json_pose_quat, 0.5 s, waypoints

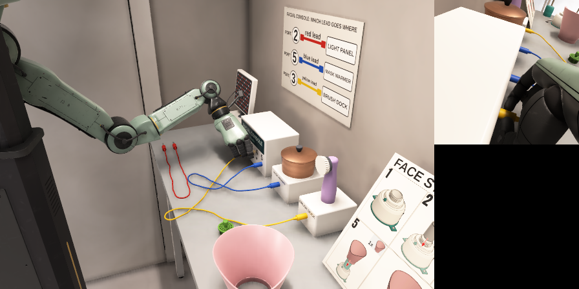R 228 -659 32, 6 -36 -93, -99 -15 0, 3, tips 20 39 128, 24 69 131, 8 54 76, -14 52 67. Base. Camera -861 -482 639, 89 -6 -45, -9 -100 -5
{"arm": {"position": [0.228, -0.659, 0.032], "rotation": [0.120, 0.745, -0.641, 0.140], "gripper": 0.003, "thumb": [0.020, 0.039, 0.128], "index": [0.024, 0.069, 0.131], "middle": [0.008, 0.054, 0.076], "ring": [-0.014, 0.052, 0.067]}, "base": [0.000, 0.000, 0.000]}

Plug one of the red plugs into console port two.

{"arm": {"position": [0.246, -0.614, 0.061], "rotation": [0.102, 0.815, -0.549, 0.154], "gripper": 0.014, "thumb": [0.022, 0.034, 0.128], "index": [0.023, 0.079, 0.130], "middle": [0.008, 0.053, 0.085], "ring": [-0.013, 0.050, 0.076]}}
